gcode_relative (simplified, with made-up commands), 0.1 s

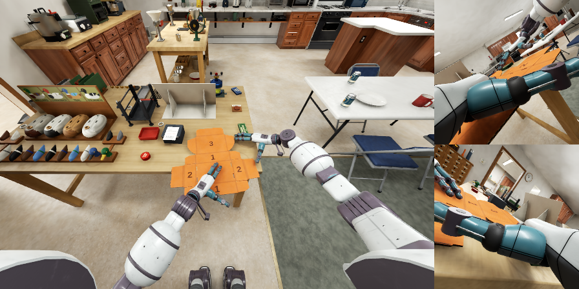R 729 -213 780, 18 37 -91, 39 82 41, 119, tips 154 11 55, 33 161 136, 6 172 141. L 479 34 752, 41 -16 -90, -81 40 -44, 119, tips 154 -11 55, 36 -165 133, 7 -176 138. Base. Head 0 50. Camera 118 0 1535, 64 0 -77, 0 -100 0

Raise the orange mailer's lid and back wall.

T1 G91 G1 X1.4 Y-11.0 Z0.5
T1 M100 (index) 0.3 2.0 -1.2
T2 G91 G1 X2.9 Y-0.8 Z1.0 A0.1 B0.0 C-0.7 S119.0
T2 M100 (index) -0.9 -0.7 -0.3
T2 M100 (middle) -0.9 1.4 0.6
